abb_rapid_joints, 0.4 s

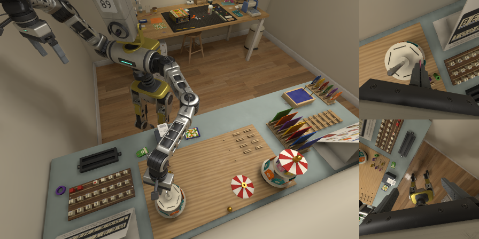R joints 154 1 -130 46 -23 115 -143, 397 -67 566, 0 0 -100, 0 -100 0, 110. L joints 92 52 -90 54 -94 75 12, 597 465 187, 29 5 -96, 18 -98 0, 1. Torso joints 468. Base. Camera 682 620 921, -51 -27 -82, -44 90 -2
T_ROB_R: MoveAbsJ [154.2,1.2,-129.7,46.4,-22.5,115.2,-142.9], vmax, fine, tool0;
T_ROB_R: g_MoveTo 110.0;
T_ROB_L: MoveAbsJ [91.9,51.9,-90.1,53.9,-93.5,75.2,12.5], vmax, fine, tool0;
T_ROB_L: g_MoveTo 0.8;
Set_torso [467.7];
Set_base [0.0,0.0,0.0];

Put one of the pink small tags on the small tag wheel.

T_ROB_R: MoveAbsJ [154.2,1.1,-129.7,46.4,-22.5,115.3,-142.9], vmax, fine, tool0;
T_ROB_L: MoveAbsJ [90.7,54.0,-88.5,54.9,-90.5,75.1,-1.7], vmax, fine, tool0;
T_ROB_L: g_MoveTo 0.2;
